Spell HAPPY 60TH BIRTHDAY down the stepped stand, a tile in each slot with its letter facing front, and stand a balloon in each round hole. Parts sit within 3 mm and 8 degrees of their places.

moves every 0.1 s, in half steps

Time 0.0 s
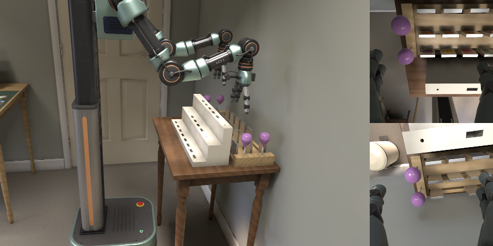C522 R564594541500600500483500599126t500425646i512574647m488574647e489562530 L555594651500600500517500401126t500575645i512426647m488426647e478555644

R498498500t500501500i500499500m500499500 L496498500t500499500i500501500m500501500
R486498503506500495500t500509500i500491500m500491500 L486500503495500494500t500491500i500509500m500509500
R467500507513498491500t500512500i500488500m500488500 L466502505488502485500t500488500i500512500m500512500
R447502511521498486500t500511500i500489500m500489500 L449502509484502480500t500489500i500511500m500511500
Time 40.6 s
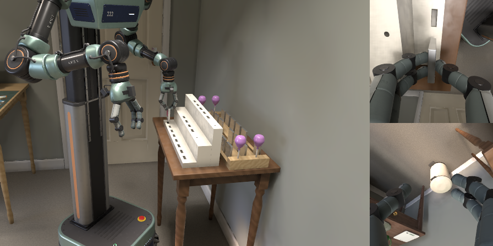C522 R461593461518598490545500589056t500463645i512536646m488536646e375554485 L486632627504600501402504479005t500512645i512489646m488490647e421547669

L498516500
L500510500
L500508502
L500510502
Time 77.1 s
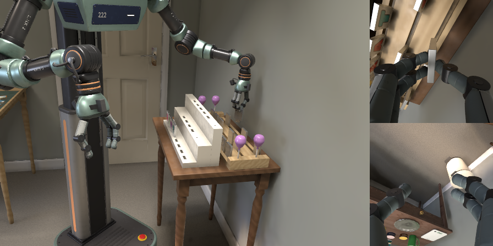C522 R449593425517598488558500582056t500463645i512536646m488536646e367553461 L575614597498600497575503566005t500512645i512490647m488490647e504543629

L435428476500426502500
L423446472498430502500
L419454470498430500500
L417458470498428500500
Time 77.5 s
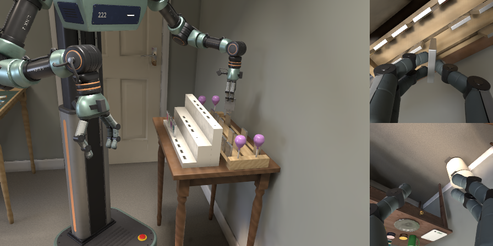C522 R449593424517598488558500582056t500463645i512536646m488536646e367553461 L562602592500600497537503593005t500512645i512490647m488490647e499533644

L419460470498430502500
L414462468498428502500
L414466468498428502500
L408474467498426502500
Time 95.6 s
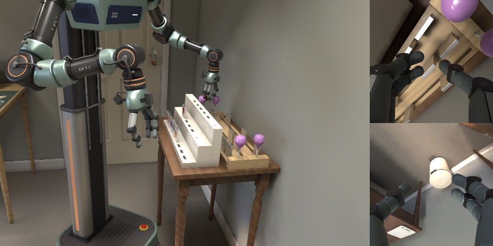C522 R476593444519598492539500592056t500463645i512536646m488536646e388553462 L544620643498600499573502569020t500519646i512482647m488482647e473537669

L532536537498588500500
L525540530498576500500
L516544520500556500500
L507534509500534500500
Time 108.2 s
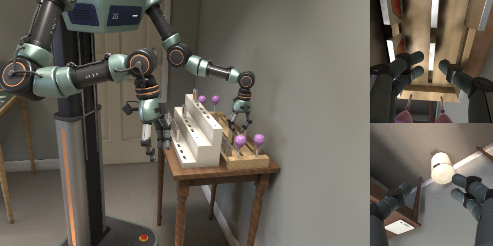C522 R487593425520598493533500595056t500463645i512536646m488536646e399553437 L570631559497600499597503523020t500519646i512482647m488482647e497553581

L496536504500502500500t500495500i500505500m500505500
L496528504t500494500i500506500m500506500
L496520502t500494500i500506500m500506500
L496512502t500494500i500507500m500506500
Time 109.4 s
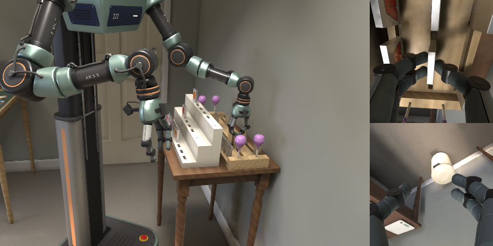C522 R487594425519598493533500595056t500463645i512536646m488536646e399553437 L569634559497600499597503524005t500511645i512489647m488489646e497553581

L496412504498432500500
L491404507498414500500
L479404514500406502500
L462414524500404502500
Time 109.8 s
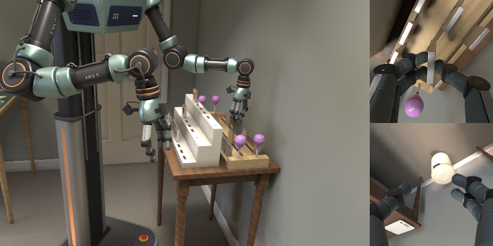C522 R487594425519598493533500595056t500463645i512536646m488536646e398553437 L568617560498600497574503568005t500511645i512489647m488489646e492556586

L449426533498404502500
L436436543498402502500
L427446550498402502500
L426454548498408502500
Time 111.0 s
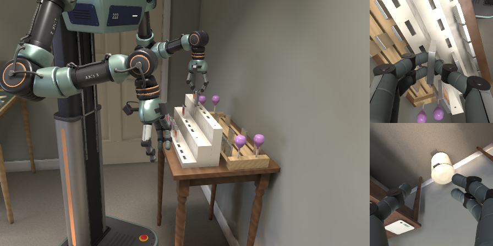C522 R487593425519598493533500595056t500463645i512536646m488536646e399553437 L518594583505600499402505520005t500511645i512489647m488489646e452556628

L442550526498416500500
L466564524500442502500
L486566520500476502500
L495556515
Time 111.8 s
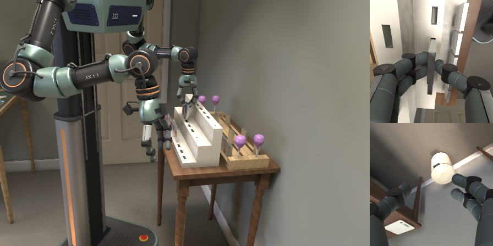C522 R487593425520598493533500595056t500463645i512536646m488536646e399554437 L510612589504600501403504478005t500511645i512489647m488489646e439553630

hold
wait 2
L498498500
hold
hold
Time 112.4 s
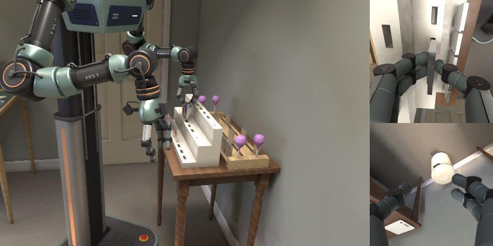C522 R487593425519598493533500595056t500463645i512536646m488536646e399554437 L510612589504600501403504478005t500511645i512489647m488489646e439553630

L499492494500500498500
L501488490502498498500
L501496490504498498500
L499504492
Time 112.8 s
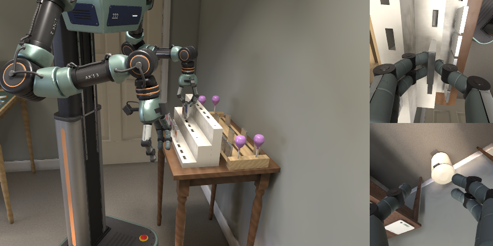C522 R487593425519598493533500595056t500463645i512536646m488536646e399554437 L510611587505600502403506477005t500511645i512489647m488489646e438555626

hold
hold
L500500502
hold
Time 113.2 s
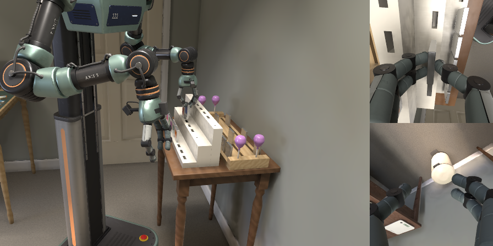C522 R487593425519598493533500595056t500463645i512536646m488536646e399554437 L510612587506600503403506477005t500511645i512489647m488489646e438556624

L498500500
L498508502500500498500
L498516502498502498500
L498514502
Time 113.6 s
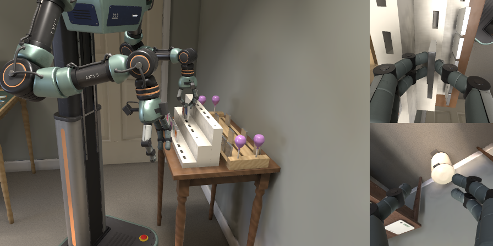C522 R487593425519598493533500595056t500463645i512536646m488536646e399554437 L510614587506600502403507478005t500511645i512489647m488489646e437556624

L500510502
L500510502
L498508500
L498508500
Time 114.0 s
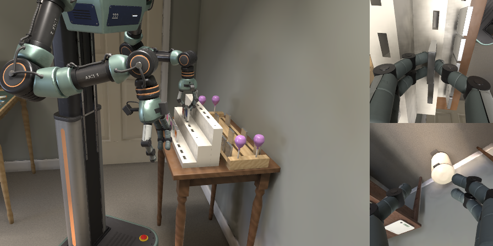C522 R487593425519598493533500595056t500463645i512536646m488536646e399554437 L510616587506600502403507478005t500511645i512489647m488489646e437556624

L498508500
L498506500
L498502502
hold
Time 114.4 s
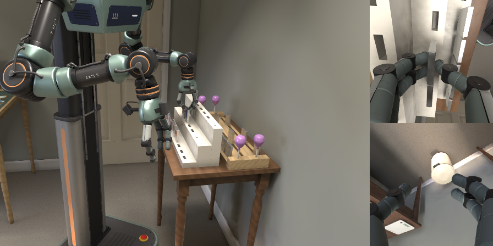C522 R487593425519598493533500595056t500463645i512536646m488536646e399554437 L510618587506600502403507478005t500511645i512489647m488489646e436556623

hold
L498504500t500492497i500507498m500506498
L498508500t500497499i500502499m500502499
L498506500t500501500i500499500m500499500
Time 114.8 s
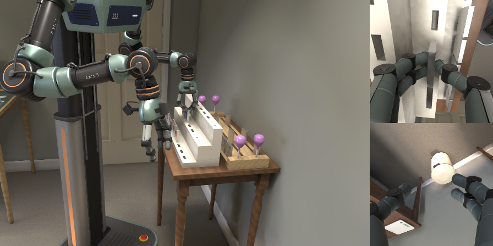C522 R487593425519598493533500595056t500463645i512536646m488536646e399554437 L510619587506600502403507478006t500512645i512489647m488489647e436556623

Lt500502500i500498500m500498500
Lt500503500i500497500m500497500
L496496500t500503500i500497500m500497500
L496482500i500497500
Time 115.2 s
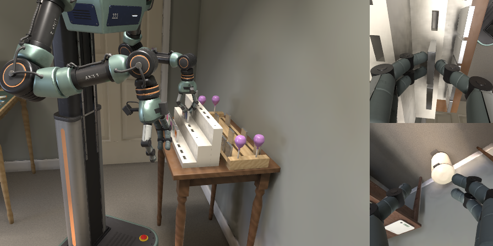C522 R487593425519598493533500595056t500463645i512536646m488536646e399554437 L510619587506600502403507478012t500515645i512486647m488486647e436556622

L500464502500504500500t500503500i500497500m500497500
L510454503500524502500t500504500i500497500m500497500
L522454504502548504500t500503500
L535464505502568504500
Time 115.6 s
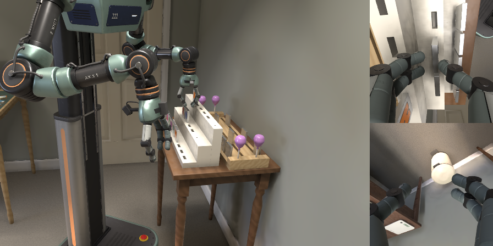C522 R487593425520598493533500595056t500463645i512536646m488536646e399554437 L512611587506600501401506490018t500518645i512483647m488483647e441555627

L543474506503584506500
L547484507503592508500
L549490507501592508500
L551496507499592506500
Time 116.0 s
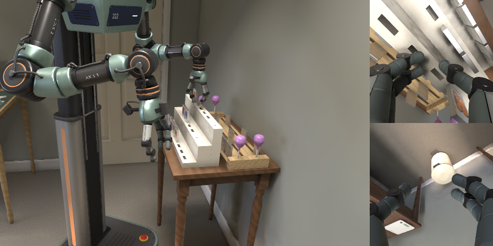C522 R487593425519598493533500595056t500463645i512536646m488536646e399554437 L523606589501600500418501558020t500519646i512482647m488482647e454555629

L549500505498594504500
L547506505498592504500
L547512505496592504500
L547516505494594505500
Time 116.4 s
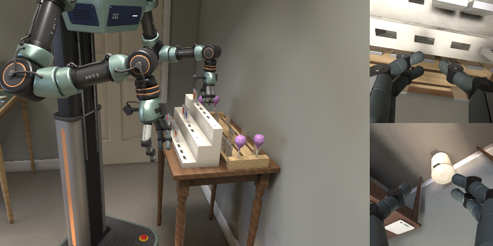C522 R487593425520598493533500595056t500463645i512536646m488536646e399553437 L534608590497600499475500597020t500519646i512482647m488482647e464557625

L543522506494592505500
L539528506494594505500
L535534505492594503500
L526538503490594503500
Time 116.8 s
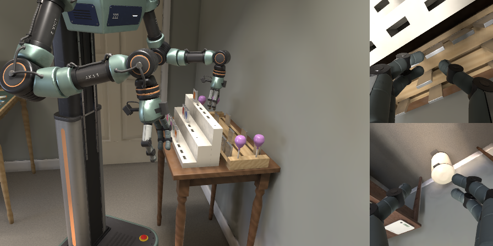C522 R487593425519598493533500595056t500463645i512536646m488536646e399553437 L543614591492600498543505590020t500519646i512482647m488482647e473558619

L518542502490592503500
L512546503490592501500
L506548501490588501500
L502546500490570501500
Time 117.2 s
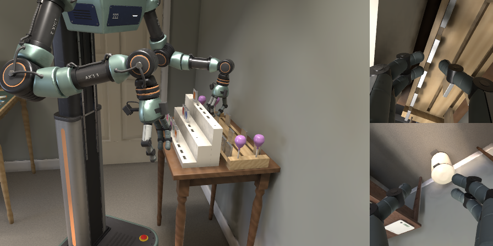C522 R487593425519598493533500595056t500463645i512536646m488536646e399553437 L546625591488599497590512543020t500519646i512482647m488482647e477559613

L498540502494546501500
L498524500496524498500
hold
hold
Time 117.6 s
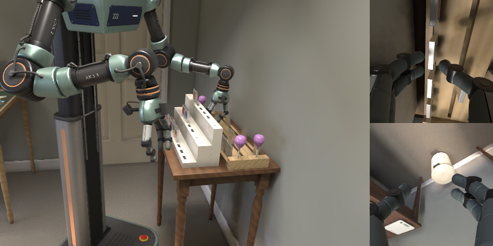C522 R487593425519598493533500595056t500463645i512536646m488536646e399553437 L546630591487599496597514522020t500519646i512482647m488482647e477559611

L498498502502500500500
L498498502
L498498500500500500500
L498500500
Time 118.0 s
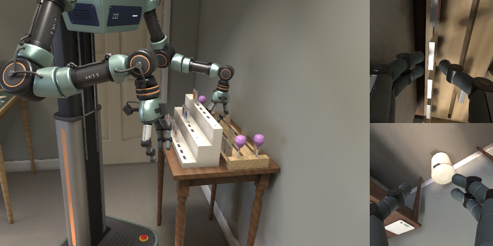C522 R487593425519598493533500595056t500463645i512536646m488536646e399553437 L546630591487599497597514522020t500519646i512482647m488482647e477559611

L496518500
L492534499t500496500i500505500m500505500
L494538499t500495500i500506500
L496532500t500495500i500506500m500505500
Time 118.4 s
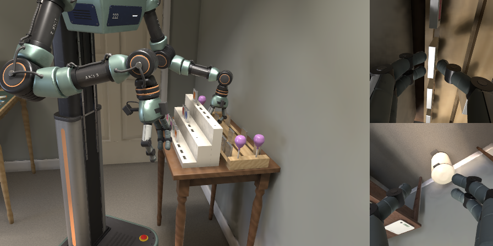C522 R487593425519598493533500595056t500463645i512536646m488536646e399553437 L545636591487599497597514522014t500516646i512485647m488485647e477560609

L498518500t500495500i500506500m500506500
Lt500495500i500506500m500505500
Lt500499500i500503500m500506500
Lt500497498i500503498m500503498
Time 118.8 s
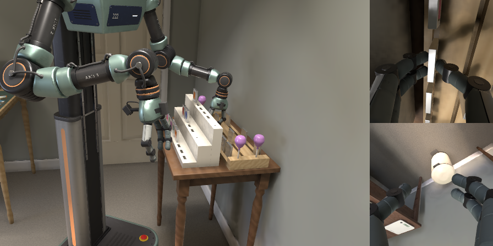C522 R487593425520598493533500595056t500463645i512536646m488536646e399553437 L545639591487599497597514522007t500514646i512489648m488490648e478560608

Lt500492496i500506496m500505497
L498496502t500488495i500508496m500506497
L498478500m500507497
L498456502500494500500i500508497
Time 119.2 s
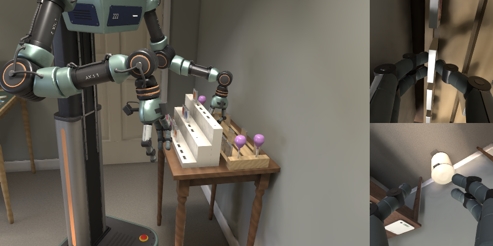C522 R488594425519598493533500595056t500463645i512536646m488536646e399553437 L545636591487599497597514522005t500512645i512490646m488490647e477560609

L498436502500464500500
L498420502498430500500
L498416502498412500500
L496416502498406502500
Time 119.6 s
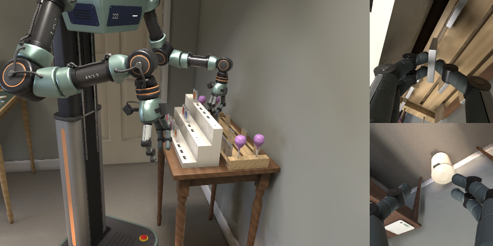C522 R487593425519598493533500595056t500463645i512536646m488536646e399553437 L545619591491599490572513568005t500512645i512490646m488490647e475557618

L496418502500406502500
L498418502500406502500
L496420500498408500500
L492426499498412500500
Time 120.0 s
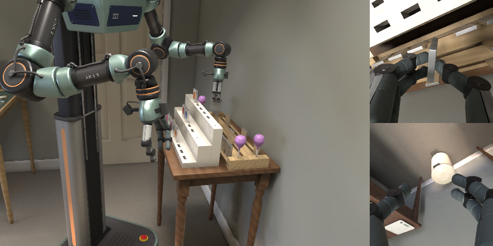C522 R487593425519598493533500595056t500463645i512536646m488536646e399553437 L545602591499599486514514598005t500512645i512490646m488490647e474551631

L481430492498412502500
L464440482498412502500
L447460473500410500500
L434480464500408500500
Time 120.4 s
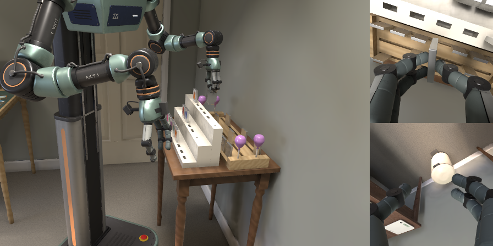C522 R488593425519598493533500595056t500463645i512536646m488536646e399553437 L537591586508599488449514585005t500512645i512490646m488490647e470546639

L427496459498406502500
L425502457498404502500
L432508461500410500500
L440514462500416500500
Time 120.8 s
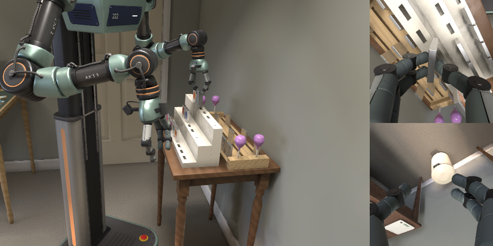C522 R487593425519598493533500595056t500463645i512536646m488536646e399554437 L522593578514599495407515533005t500512645i512490646m488490647e453557625

L446522465500420502500
L455538472502422502500
L466554483502428500500
L480564498500456500500
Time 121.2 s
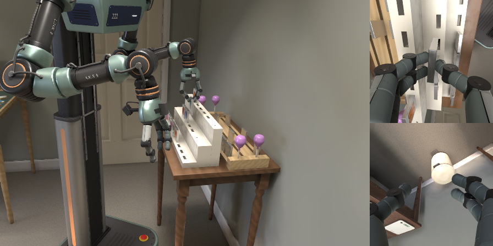C522 R487594425520598493533500595056t500463645i512536646m488536646e399554438 L513602572513599502403514480005t500512645i512490646m488490647e434563598

L493564511500484500500
L499550514
L501532510
L498514504
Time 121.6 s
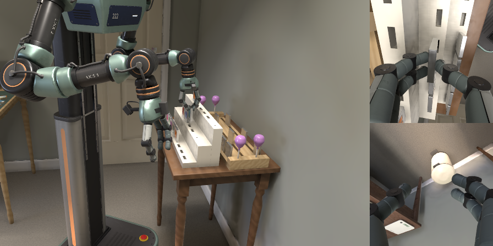C522 R488593425519598493533500595056t500463645i512536646m488536646e399554437 L513612574513599503404514477005t500512645i512490646m488490647e431562599

hold
L498498500
hold
L500500502
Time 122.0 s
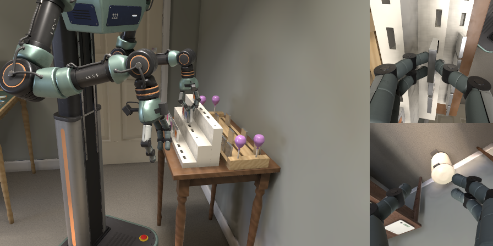C522 R487594425520598493533500595056t500463645i512536646m488536646e399554437 L513612574513599503404514477005t500512645i512490646m488490647e431562600

L502508502503500506500
L502516502505498510500
L502514500
L500510500
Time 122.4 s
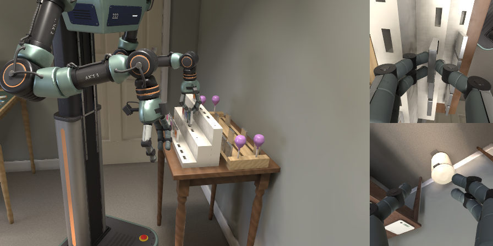C522 R488594425519598493533500595056t500463645i512536646m488536646e399554437 L514615574509599505403510477005t500512645i512490646m488490647e434563598

L496510502
L496510502
L498508502
L498508502
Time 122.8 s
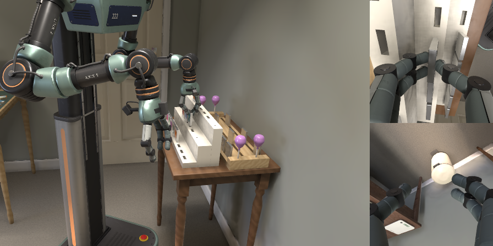C522 R487593425520598493533500595056t500463645i512536646m488536646e399554437 L514617574509599505403510477005t500512645i512490646m488490647e433563598

hold
hold
hold
L498506502t500492497i500505499m500506498
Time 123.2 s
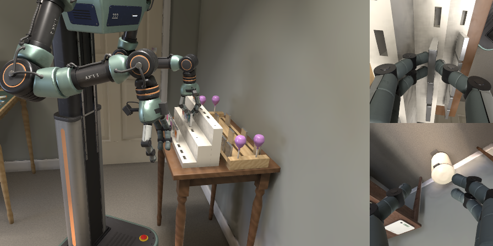C522 R487594425519598493533500595056t500463645i512536646m488536646e399554437 L514618574509599505403510477005t500512645i512490646m488490647e433563598

L498512502t500498499i500502499m500502499
L498510502t500501500i500499500m500499500
Lt500502500i500498500m500498500
Lt500503500i500497500m500496500
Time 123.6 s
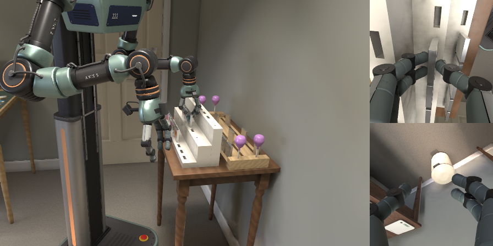C522 R487593425520598493533500595056t500463645i512536646m488536646e399554437 L513619574509599505403510477009t500514645i512488647m488488647e433562598

L500496502t500504500i500496500m500496500
L500480500t500503500
L502464500500504500500t500503500i500496500m500496500
L510454501500524504500t500502500i500496500
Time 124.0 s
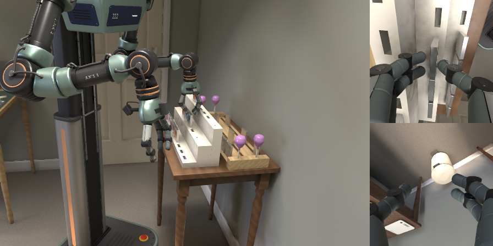C522 R487593425519598493533500595056t500463645i512536646m488536646e399554437 L514614574509599505403510480017t500518645i512484647m488483647e434563598

L522452502503548506500
L536462502503572508500
L542476502503586510500
L548484501503592512500
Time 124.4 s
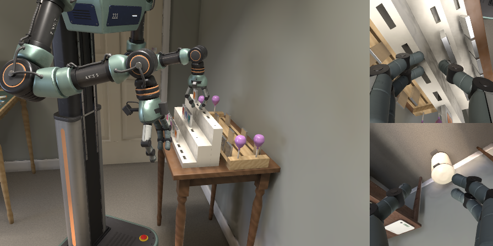C522 R487593425520598493533500595056t500463645i512536646m488536646e399554437 L522607574505600504406504535020t500519645i512482647m488482647e445564601

L550488499501592510500
L550494499499594510500
L548500499499594508500
L550506501497594508500
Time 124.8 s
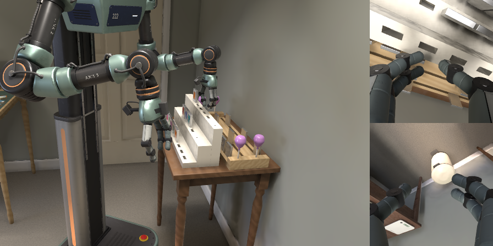C522 R487593425519598493533500595056t500463645i512536646m488536646e399553437 L533607573500600502451498587020t500519645i512481647m488482647e460565602

L548512501497592506500
L548516501495594507500
L544522500495594507500
L538528500492592505500
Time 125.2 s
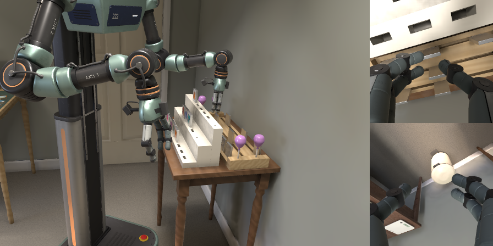C522 R487593425519598493533500595056t500463645i512536646m488536646e399553437 L544611573494600500518501598020t500519645i512481647m488482647e472563600

L534532499490592505500
L528538501490594505500
L520544500490594503500
L512548501488594503500
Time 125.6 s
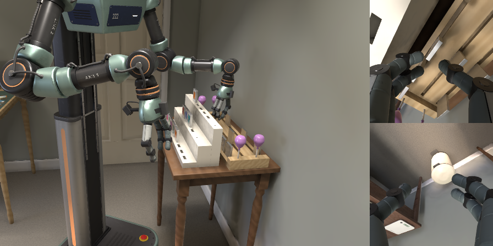C522 R487593425519598493533500595056t500463645i512536646m488536646e399553437 L549621573490599498577509563020t500519645i512481647m488482647e479561598

L506546501488588503500
L502546500488570503500
L498540500492546501500
L498522500496522498500
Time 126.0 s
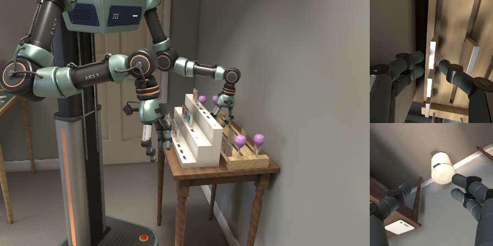C522 R487593425519598493533500595056t500463645i512536646m488536646e399553437 L550630573486599497596514522020t500519645i512481647m488482647e482561596

hold
L498498502500502500500
L498498502
hold
